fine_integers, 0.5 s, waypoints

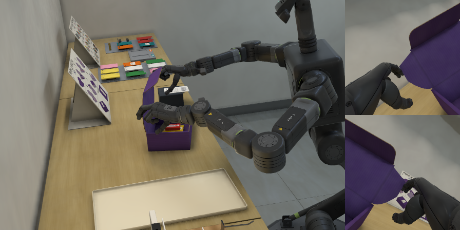R 645 -219 953, 67 25 -70, 70 11 71, 67, tips 15 6 124, 21 88 125, 6 88 126, -10 40 66, -22 39 59. L 644 174 950, 67 -25 -70, -70 11 -71, 68, tips 15 -5 125, 22 -88 125, 6 -88 125, -10 -40 66, -22 -40 59. Base. Camera 380 1759 1643, 10 -92 -38, -99 -8 -8
64525,-21916,95281,16160,20129,9330,6709,1497,578,12441,2119,8763,12548,597,8811,12571,-972,4008,6570,-2164,3875,5936,64448,17419,95040,-16139,20119,-9361,6790,1459,-504,12450,2202,-8785,12536,642,-8802,12521,-978,-4040,6570,-2154,-3953,5924,0,0,0

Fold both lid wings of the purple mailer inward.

60403,-19970,95361,15895,20954,9156,6766,1509,548,12441,2371,8835,12574,594,8828,12573,-975,4015,6571,-2148,3880,5941,60305,15505,95170,-15973,20863,-9173,6831,1462,-492,12449,2409,-8779,12537,644,-8801,12521,-982,-4043,6566,-2135,-3952,5927,-4,1,0
